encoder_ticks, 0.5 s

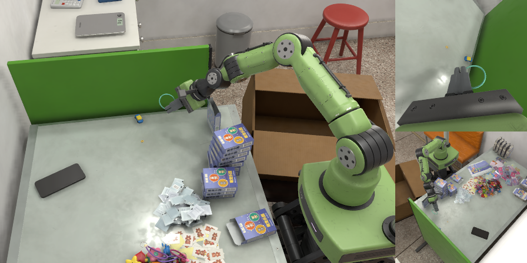R joints 72 64 33 83 -2 2 74, 465 -434 871, 68 -23 -69, 41 -66 63, 2. Torso joints 196. Camera 545 588 1836, -12 -68 -73, -99 16 1
2864,2779,2422,2988,2020,2072,2887,2,196

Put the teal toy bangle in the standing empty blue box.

2918,2687,2303,3011,1854,2205,2446,0,196
